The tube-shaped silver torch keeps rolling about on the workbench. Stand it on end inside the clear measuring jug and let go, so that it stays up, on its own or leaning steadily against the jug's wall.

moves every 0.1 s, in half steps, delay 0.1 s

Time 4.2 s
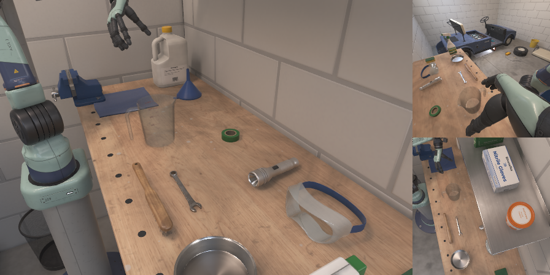C530 R444550492556581482461507408096t515488623i521606624m504606625r487607622l472604602e346513473

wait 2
Ri501500500r500489501l500498501
Ri502500500m501500500r500458494l502476507
Ri502500500m502500500r502437467l506446496
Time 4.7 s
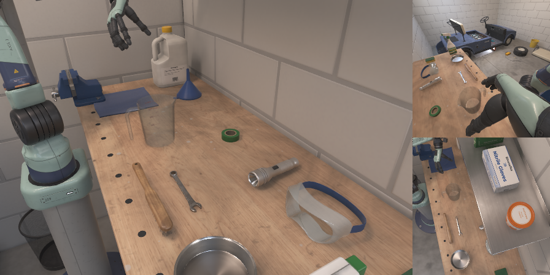C530 R444550492556581482461507408096t515488623i522605624m504606625r487599622l472602603e346513473

Rm502500500r503450448l507439468
Rl505462455
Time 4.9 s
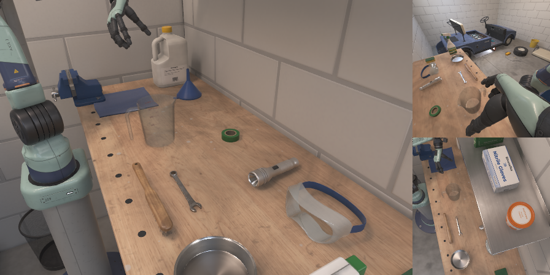C530 R444550492556581482461507408096t515488623i523605624m505606625r488550602l476562605e346513473

Rl501489465
Rl500500486
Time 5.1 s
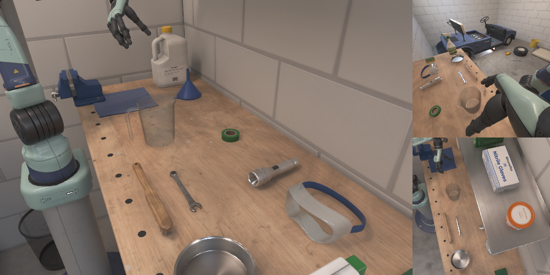C530 R444550492556581482461507408096t515488623i523606624m506606625r490540571l479538566e346513473

Rt500501500i500499500m500499500r500501495l500501494
R508506489500498500500t500512501i500485501m500488500
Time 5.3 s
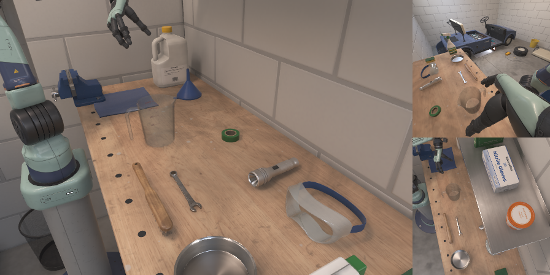C530 R444550492556581482461507408096t515488623i523605624m506606625r490539570l478538563e346513473

R523512471500496500500
R542524443500492500500t500514501i501487500m500488500r500500499
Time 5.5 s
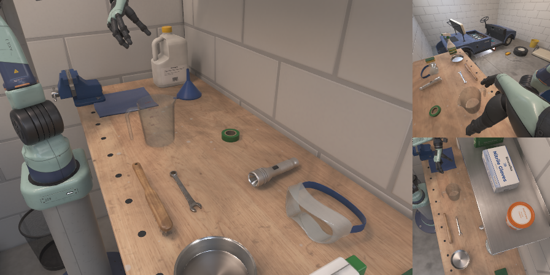C530 R445550491556581482461507408088t515495624i523596626m506599625r490540567l478539560e346513473

R563536418498488499500t500505500i501496500m500495500
R575544400498484499500t500505500i500498500m500495500
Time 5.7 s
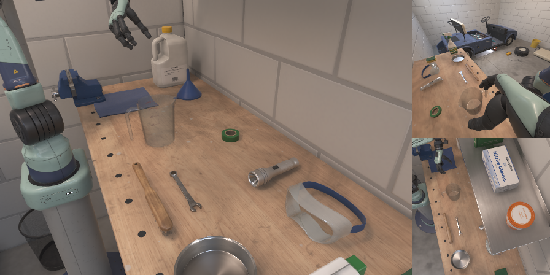C530 R448552487557581484463507408074t515502624i524589625m506593625r490540566l479539560e347513471

R585550391498482499500t500504500i500497500m500498500
R587552388498482499500t500514500i499493500m500494500r500500498l500501498
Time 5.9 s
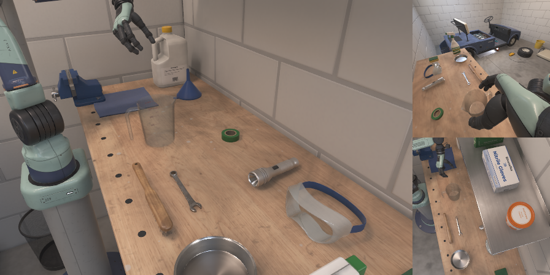C530 R454555480557581485466507406070t515504624i524588625m506591625r490540566l479539560e347513470

R588552386498480499500t500506500i500497500m500497500r500500499l500500499
R588552386498480499500t500497500i500502500m500499500r500500501
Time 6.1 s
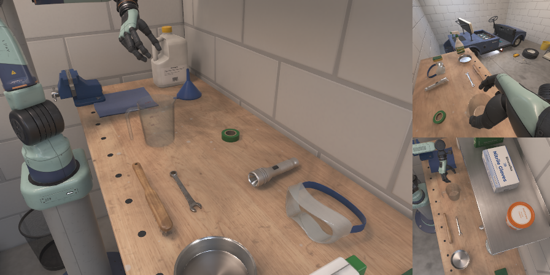C530 R462560470558581489472507404058t515513624i523584625m506587625r490540565l478539559e349512468

R588554384498480499500t500493500r500500501l501500501
R588554384498480499500i500503500
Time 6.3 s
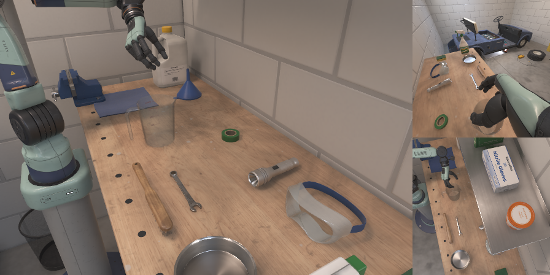C530 R467563463559581491476506403063t515509625i524586625m506587625r490540566l478539559e351512467

R588556384498478499500
R588556386496476498500
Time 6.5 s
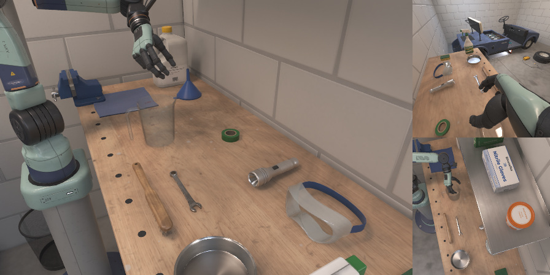C530 R473567455559580493481506402066t515506625i524587625m506588625r490540566l479539559e355511464

R589558387497476496500
R589558387497476496500
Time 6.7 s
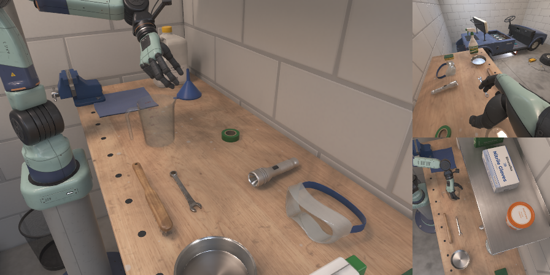C530 R480571447559580497487506401067t515506625i524588625m506588625r490540566l479539560e360510461

R588560389499474497500
R590560390498472499500
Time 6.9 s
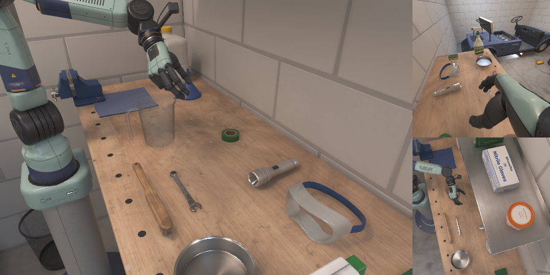C530 R487575438560580500493505400067t515506625i524588625m506588625r490540566l479539560e365510456

R590562390498472499500
R592564391496470498500e579516406
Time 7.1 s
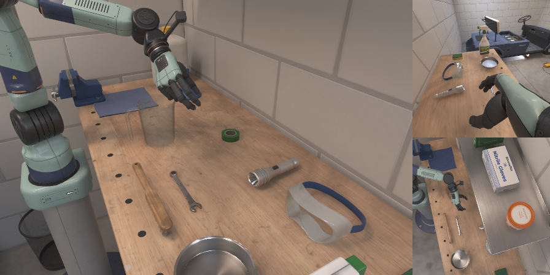C530 R493580431560580504500505400067t515506625i524588625m506588625r490540566l479539560e370511451

R591568392497468496500
R593570393497464496500
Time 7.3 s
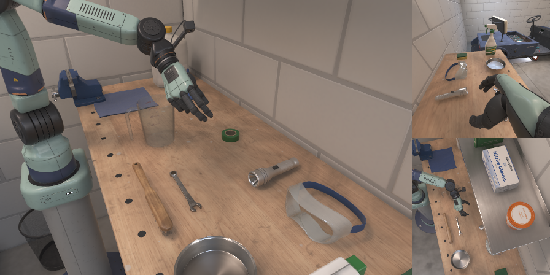C530 R502586421559580509510504401067t515506625i524588625m506588625r490540566l479539560e376512443

R592574398497460496500
R590576403497456496500
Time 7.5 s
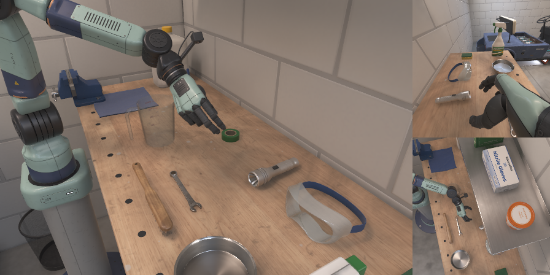C530 R507590415559580513517504402067t515506625i524588625m506588625r490540566l479539560e382514435

R584578414496452495500
R572572430496454495500
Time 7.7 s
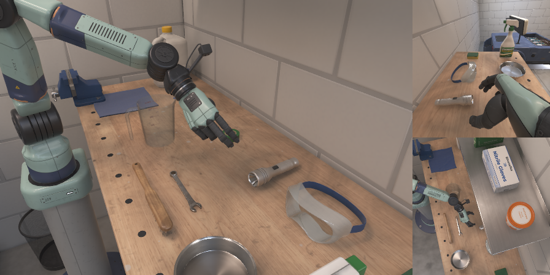C530 R514595408557580519528503404067t515506625i524588625m506588625r490540566l479539560e388518427

R558562452496456495500
R540548472497464496500
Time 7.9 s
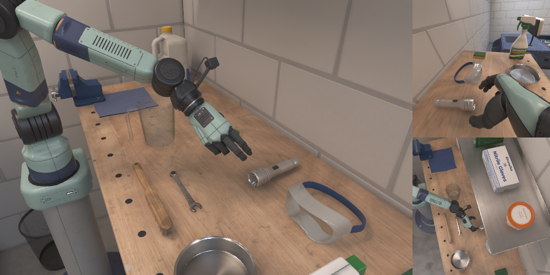C530 R519601403555579526540502408067t515506625i524588625m506588625r490540566l479539560e391522419

R527536485497472496500
R515522494499482497500
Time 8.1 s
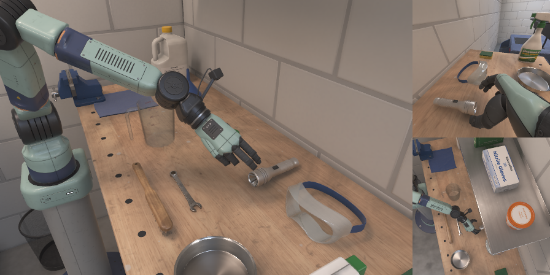C530 R522605401553579530549501413067t515506625i524588625m506588625r490540566l479539560e393526413

hold
R503504499
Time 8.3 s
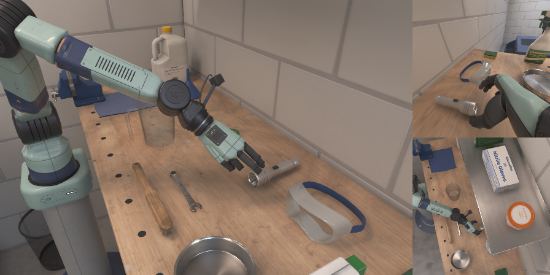C530 R523607401552579533553500415067t515506625i524588625m506588625r490540566l479539560e393527411

hold
hold
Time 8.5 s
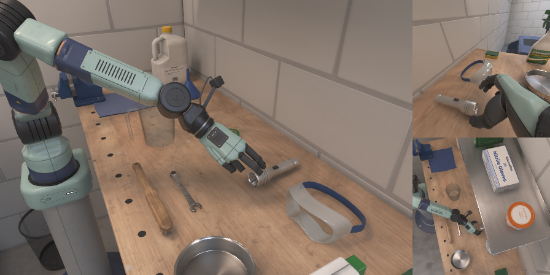C530 R523607401552579533554500416067t515506625i524588625m506588625r490540566l479539560e393527410

hold
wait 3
R509520505t500505500i500498500m500498500
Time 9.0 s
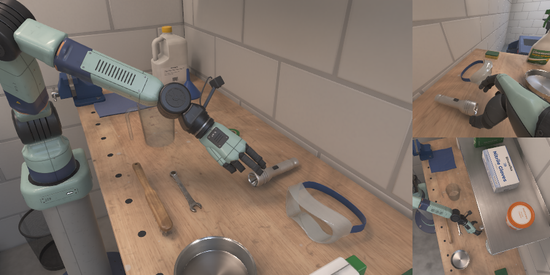C530 R523607401552579533554500416067t515506625i524588625m506588625r490540566l479539560e393527410

R519540508t501518499i500491500m500491499r500500498l500500498
R527564513t500508500i500496500m500496500r500500499l500500499
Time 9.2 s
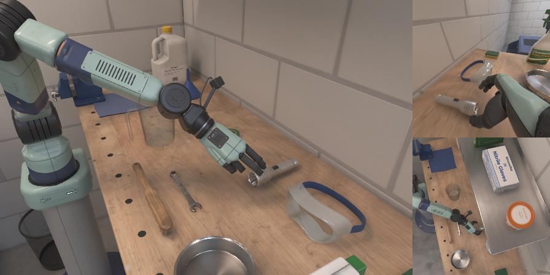C530 R524609401552579533554500416058t515512625i524585625m506585625r490540566l479539559e395528411

R532574517500498500500t501520497i499488499m500489498r500500498l500500498
R528570515t499491500i500503500m500503500r500500501l500500501
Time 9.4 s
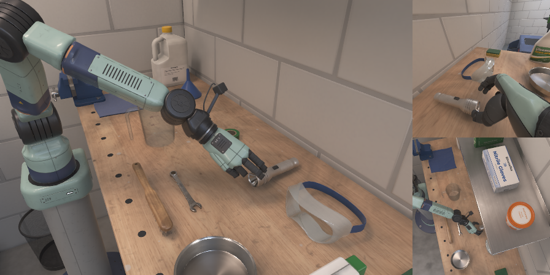C530 R526614402552579533554500416046t516520624i523580625m506581625r490540565l479539558e399529412

R524560515
R518544510
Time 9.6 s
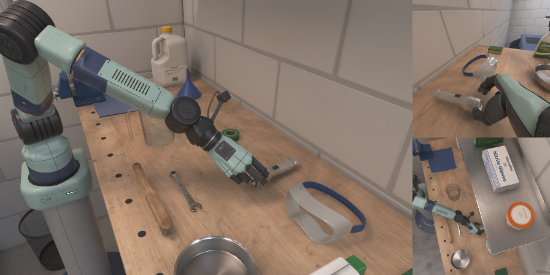C530 R528619404552579534554500416053t515514624i523582625m506583625r490540566l479539559e403531413

R511532508t500495500
hold
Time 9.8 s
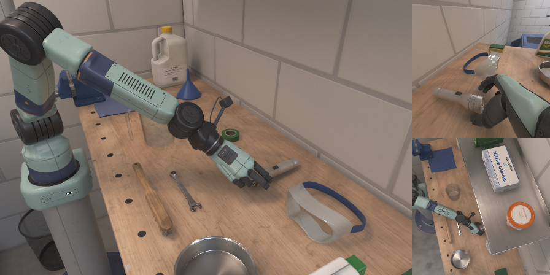C530 R530622404552579534554500416060t515510624i524584625m506585625r490540566l479539559e406531414

hold
hold
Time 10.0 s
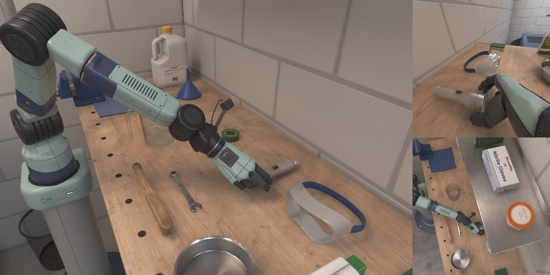C530 R530623405552579534554500416060t515510624i524584625m506585625r490540566l479539559e407532414

hold
hold
Rt500506500i500495500m500495500
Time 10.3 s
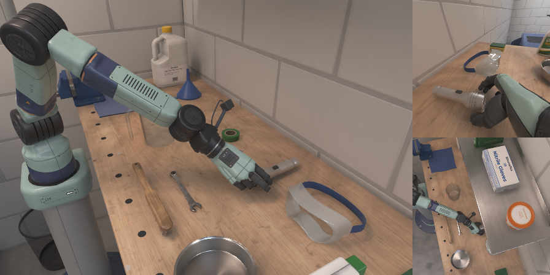C530 R530623405552579534554500416060t515510624i524584625m506585625r490540566l479539559e407532414

hold
Ri500495500m500495500
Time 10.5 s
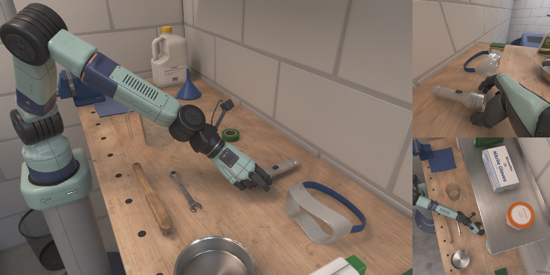C530 R530623405552579534554500416052t515513624i524581625m506581625r490540566l479539559e407532414

Rt500504500i500495500m500495500
Rt500504500i500495500m500495500
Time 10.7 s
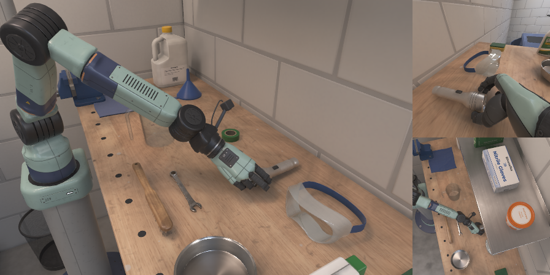C530 R530623405552579534554500416048t515515624i524578625m506579625r490540566l479539559e407532414

Ri500495500m500496500
Rt500504500i500495500m500496500
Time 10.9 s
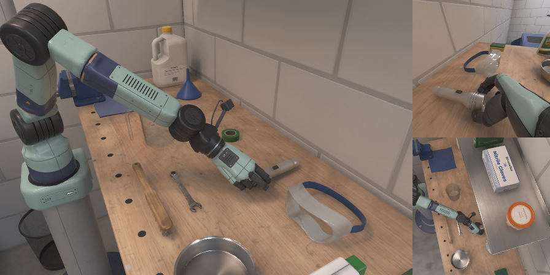C530 R530623405552579534554500416042t515518624i524575625m506575625r490540566l479539559e407531414

Rt500504500i500495500m500496500
Rt500499500i500499500m500496500
Rt501508499i500496499m500497499
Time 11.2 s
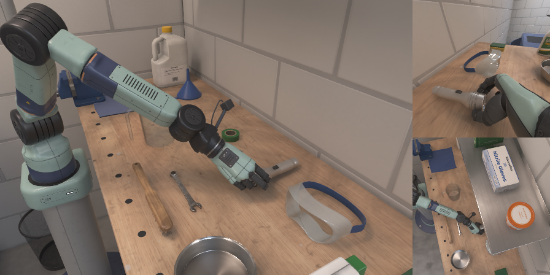C530 R530623405552579534554500416040t515518625i524573626m506573625r490540566l479539559e407531414

Rt502527493i499487497m500490497r500500498l500500498
Rt504542484i498480494m500483493r500500497
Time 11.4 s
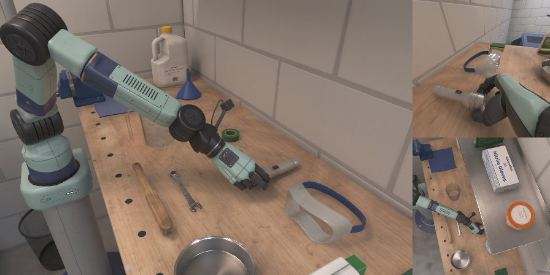C530 R530623405552579534554500416037t515520624i524572625m506572625r490540566l479539559e407532414

R501498498499500502500t504544482i497477493m500480492l501500497
R504488500493500508500t504544481i497475492m499478491r500500497e498500499
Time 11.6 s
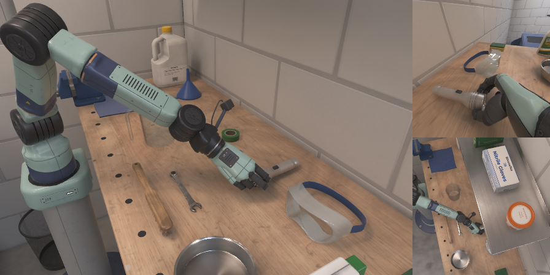C530 R530623405552579534554500416036t515522624i524572625m506573625r490540564l479539557e407532414

R506474501489500517500m499477491r500500497l501501498
R511454506481500526500r500500497l500500498
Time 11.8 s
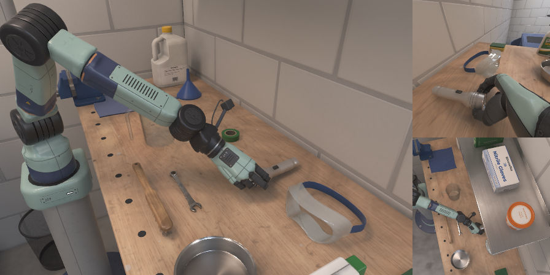C530 R530623404550580533554500416035t514522624i524572625m506573625r490540562l479539556e407532414

R513440509478500536500t506544481r500500497l500500498
R519432515474500543500
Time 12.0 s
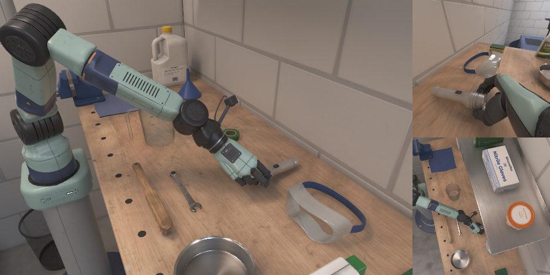C530 R531619404545584528554499416035t514522624i525571625m507572625r491540560l479540555e406532413

R522428519472498546500t507544481r500501497l500501498
R522428521470494547500
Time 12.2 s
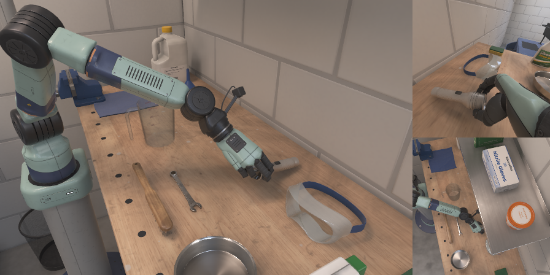C530 R532615405536591522554499416035t514522624i525571625m507572625r491540559l479540554e408533413

R517428523471490545500
R505424528470482543500t507544481r499501499l500501499
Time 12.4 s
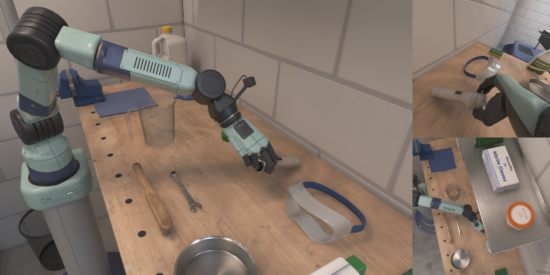C530 R533609406524596516555500417035t514521624i525571625m507572625r491541557l479540552e412535415

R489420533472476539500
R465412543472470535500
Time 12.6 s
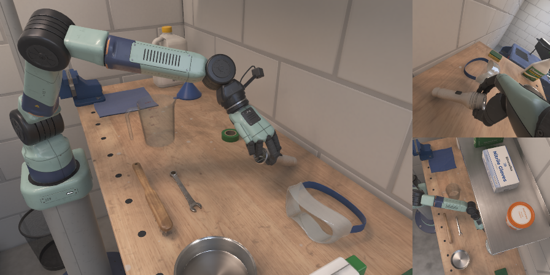C530 R533603409510599507560500420035t515521624i525571625m507572625r490542557l478541552e415535417

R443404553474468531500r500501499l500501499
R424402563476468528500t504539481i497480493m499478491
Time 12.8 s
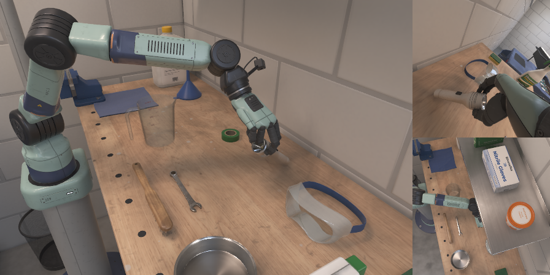C530 R531598411503600502565500424000t518547617i522556621m506558620r490542557l478541552e413533419

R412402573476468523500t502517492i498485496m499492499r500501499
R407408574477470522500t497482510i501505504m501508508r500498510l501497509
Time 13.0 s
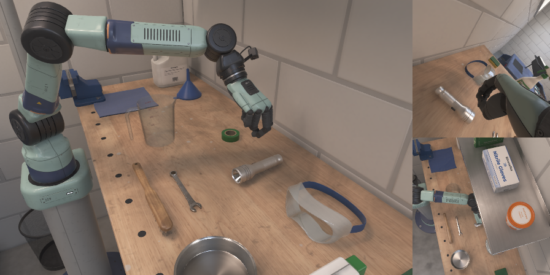C530 R525590415497600496571500429000t518552615i523557622m506551617r490542556l478542551e409529422

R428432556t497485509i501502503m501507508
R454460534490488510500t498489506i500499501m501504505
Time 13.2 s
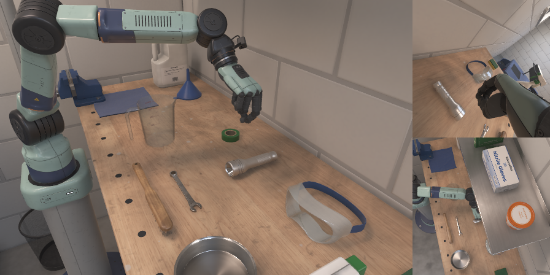C530 R518583421492599490576499435000t517546620i523558625m506554622r490540561l479540556e403524425

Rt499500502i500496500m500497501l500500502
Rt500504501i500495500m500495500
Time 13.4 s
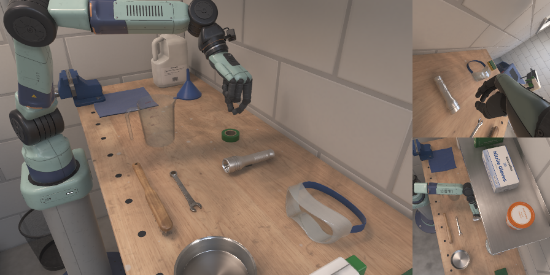C530 R514580423490599487578500438003t515538624i524558625m506556625r490540566l479539560e402523426

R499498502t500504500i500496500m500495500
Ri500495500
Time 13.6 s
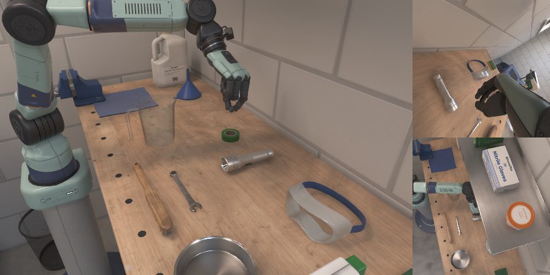C530 R513580423489598486579500438000t515541625i524555625m506553625r490540566l479539560e401523427

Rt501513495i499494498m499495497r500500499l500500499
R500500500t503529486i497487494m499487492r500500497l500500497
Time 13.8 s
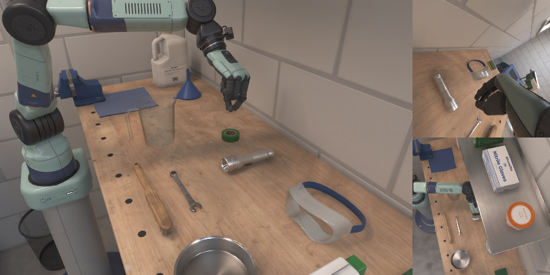C530 R514580424489598486579500438000t515542624i524552626m506552626r490540566l479539560e402523426

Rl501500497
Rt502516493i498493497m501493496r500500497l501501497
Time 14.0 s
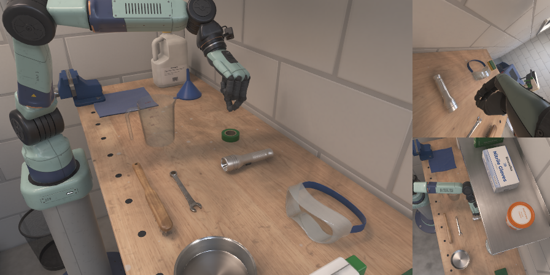C530 R514580424489598486579500438000t514552621i524551625m503546622r490540564l479539557e402523426

Rt501501500i498497499m503502501r500500497l501501497
R498502499t500492503i500501501m502505504l500500498
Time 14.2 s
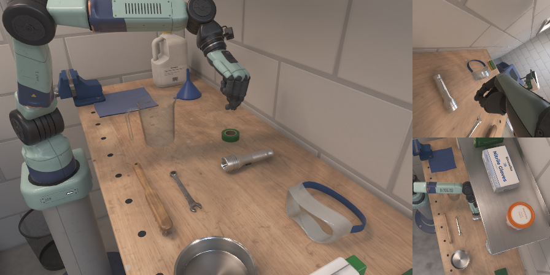C530 R514580424489598486579500438000t515555620i524551625m504544621r490540562l479540556e402523427

R493512496503504495500t498483504i502508502m501512505r500500499l501500500
R486524492509508487500t497466505i503520503m501530506r500500502l500500502
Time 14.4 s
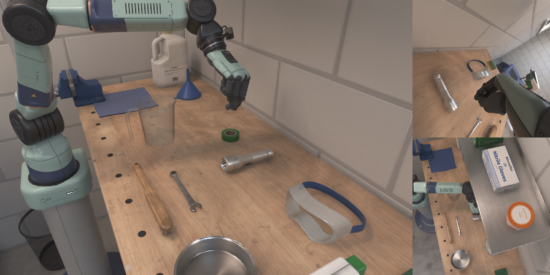C530 R513580423489598486578500438000t517554620i525554626m505544621r490540561l479540555e401523426

R476542485516514479500t497458504i502528502m501542504l500499503
R469554481523520471500t498462501i499523500m500531501r500500502l500499503
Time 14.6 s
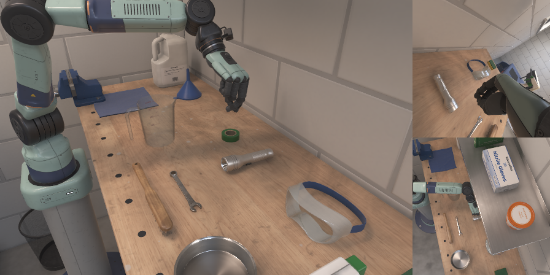C530 R512582423493599490577498436030t514526625i528572628m506571627r490540563l479539557e399522426

R466562479527524467500i497517498m500517499r500500502l500500502
R467566482529526464500m500506499r500500502l500500502
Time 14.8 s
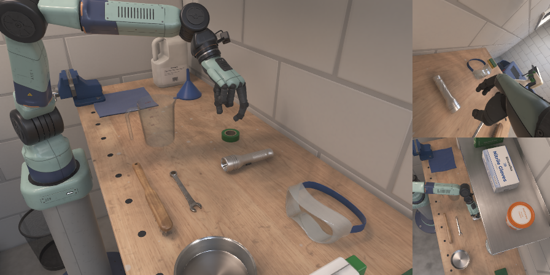C530 R511586422499600494574497433057t514511624i527582628m506584626r490540563l479539558e394520426

R469564481532526463500r500500502
R473562483532526463500i499501499
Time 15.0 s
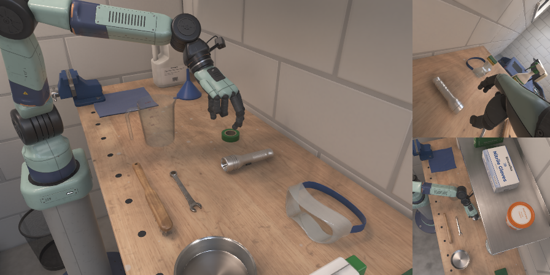C530 R509591421508600502569496427067t514506624i525588627m506588626r490540565l479539559e389519427

R476558485532526463500t501500501r500500501
R481556489530526462500
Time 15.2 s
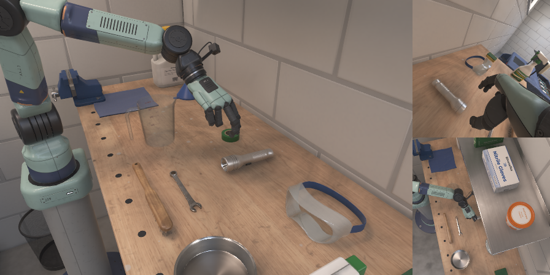C530 R507595420518598509563495423068t514505624i524588626m506588625r490540565l479539560e386517428

R485554494530526462500
R489550496530526462500
